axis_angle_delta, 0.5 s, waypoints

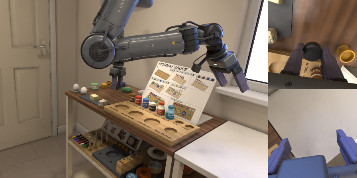R 372 -262 294, 61 -4 -79, 5 -100 9, 94. L 44 348 102, 1 0 -100, 81 59 0, 36. Base. Camera -137 -888 453, 22 94 -27, 98 -20 9

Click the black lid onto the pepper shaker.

right position: 0.0 0.0 0.0
left position: 8.2 -9.4 1.2; rotation: 0.05 1.00 -0.05 0.4; gripper: 2.4
